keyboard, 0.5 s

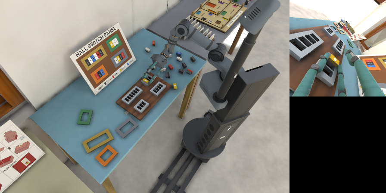R 28 1208 1005, -60 31 -74, -20 -95 -24, 61. Base. Camera 2219, 1 82 57, 100 -1 0

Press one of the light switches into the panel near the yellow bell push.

> d24 r16 w35 i12 q9 l8 x3
